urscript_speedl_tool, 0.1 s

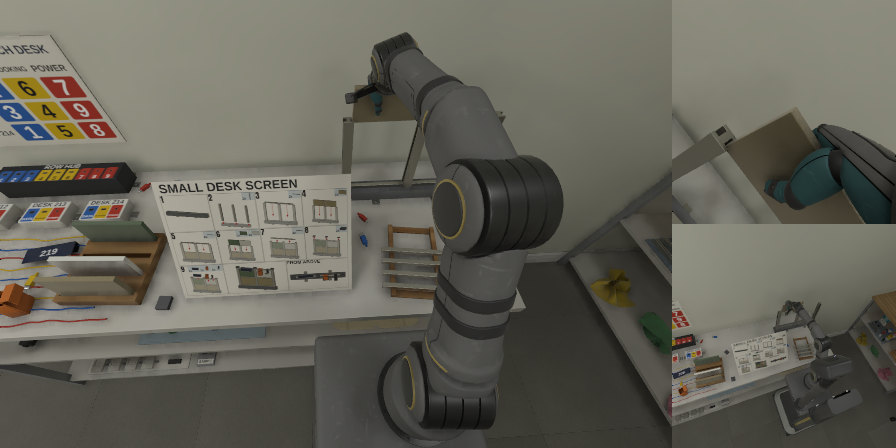R 97 380 619, 14 97 19, -11 -17 98, 8, tips 13 28 104, 18 49 105, 4 49 105. Base. Camera 694, 0 81 59, 100 0 0

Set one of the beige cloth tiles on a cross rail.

speedl(in_tool([0.003, 0.019, 0.001, 0.44, 0.06, -0.05]), a=5)
rq_move(255)
set_thumb([0.000, 0.000, 0.000])
set_index([0.000, 0.000, 0.000])
set_middle([0.000, 0.000, 0.000])
set_base([0.000, 0.000, 0.00])
